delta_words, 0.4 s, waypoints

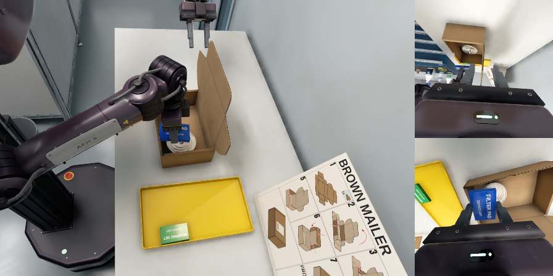R 1 600 412, 11 99 0, -9 1 100, 54. L 58 531 714, 15 71 -69, 97 1 23, 40. Base. Camera 1589, 13 83 54, 99 -16 0

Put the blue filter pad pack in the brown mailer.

R right 22 down 15 away 125 tipaway 1 ccw 7 tipright 5 close 21 L right 0 tipaway 0 B500500500
